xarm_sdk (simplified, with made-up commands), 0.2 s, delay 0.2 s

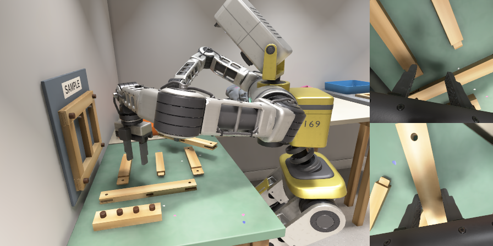R 383 -43 58, 0 0 -100, -44 -90 0, 35. L 463 207 82, 0 0 -100, -94 34 0, 52. Base. Camera 166 802 408, 21 -92 -32, -98 -21 -5
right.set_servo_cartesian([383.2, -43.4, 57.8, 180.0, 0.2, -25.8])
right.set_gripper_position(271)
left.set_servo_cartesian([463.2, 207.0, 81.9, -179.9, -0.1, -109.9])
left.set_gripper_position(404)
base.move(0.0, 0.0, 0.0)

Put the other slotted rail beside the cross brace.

right.set_servo_cartesian([473.1, -23.7, 57.0, 179.9, 0.2, 9.4])
right.set_gripper_position(194)
left.set_servo_cartesian([400.3, 244.6, 81.8, -180.3, 0.0, -145.9])
base.move(-0.1, 0.0, 0.0)
